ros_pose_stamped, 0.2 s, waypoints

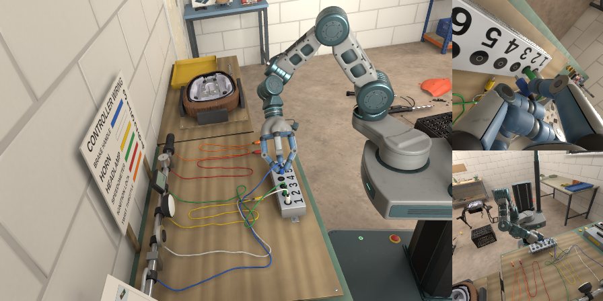R 443 69 108, -12 71 -70, 0 70 71, 0, tips 0 18 133, 14 0 159, 0 -20 97, -14 0 159. Base. Camera 439 866 790, 17 -78 -60, -98 -12 -12
pose: {position: {x: 0.4433, y: 0.0693, z: 0.1085}, orientation: {x: 0.025, y: -0.921, z: -0.386, w: 0.054}}
gripper: {position: 0.0000}
thumb: {thumb_x: 0.0000, thumb_y: 0.0184, thumb_z: 0.1326}
index: {index_x: 0.0142, index_y: 0.0000, index_z: 0.1591}
middle: {middle_x: 0.0000, middle_y: -0.0196, middle_z: 0.0971}
ring: {ring_x: -0.0145, ring_y: 0.0000, ring_z: 0.1593}
base: {forward: 0.0000, left: 0.0000, turn_left: 0.000}

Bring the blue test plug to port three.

pose: {position: {x: 0.4431, y: 0.0807, z: 0.0950}, orientation: {x: 0.064, y: -0.881, z: -0.467, w: 0.048}}
thumb: {thumb_x: 0.0000, thumb_y: 0.0251, thumb_z: 0.1264}
index: {index_x: 0.0015, index_y: 0.0000, index_z: 0.1520}
middle: {middle_x: 0.0000, middle_y: -0.0234, middle_z: 0.0980}
ring: {ring_x: -0.0006, ring_y: 0.0000, ring_z: 0.1524}
